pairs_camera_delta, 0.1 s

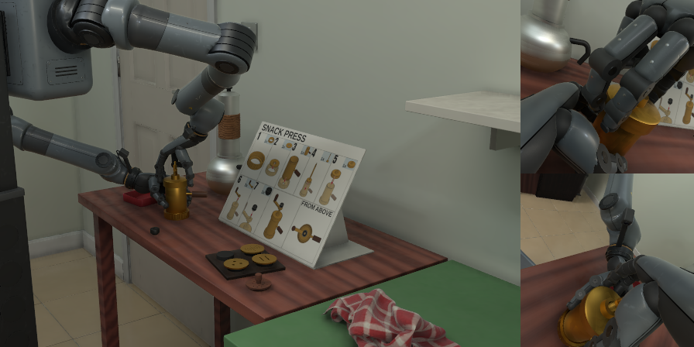R -231 16 1863, 1 96 27, -86 -13 49, 77, tips 16 0 124, 28 94 124, 6 93 125, -13 40 67. L -233 78 1883, 54 64 -55, -79 17 -59, 50, tips 17 -13 124, 26 -78 125, 6 -80 124, -14 -42 56. Base. Camera 616, 0 -96 -27

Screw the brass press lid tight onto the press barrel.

R: position x=-3 y=-1 z=+1 rotation rx=-0.5 ry=-23.5 rz=-6.0 grip=+1 thumb thumb_x=+0 thumb_y=+0 thumb_z=+0 index index_x=+0 index_y=+0 index_z=+0 ring ring_x=+0 ring_y=+0 ring_z=-1 | L: position x=+0 y=+0 z=+0 rotation rx=-0.1 ry=-0.1 rz=+0.0 grip=-15 thumb thumb_x=+5 thumb_y=-43 thumb_z=-12 index index_x=-1 index_y=+23 index_z=-5 middle middle_x=-1 middle_y=+22 middle_z=-6 ring ring_x=+0 ring_y=+1 ring_z=+0 | base forward=+0 left=+0 turn_left=+0.0
